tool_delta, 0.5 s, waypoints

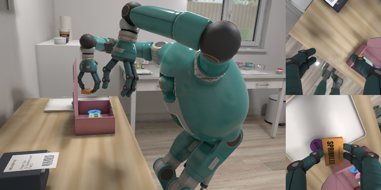R -262 299 1154, -1 100 0, 96 1 -26, 40, tips 0 -29 145, 12 28 147, -12 29 147. L -80 181 730, -21 96 -16, -74 -5 67, 81, tips 0 50 146, 12 -49 147, -12 -49 147. Base. Camera 402, 1 27 96, 100 -4 0

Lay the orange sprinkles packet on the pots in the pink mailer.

R415588498499500458486t500508498i500493499m500493499 L500500500500500500499t500501500i500499500m500499500 B500500500
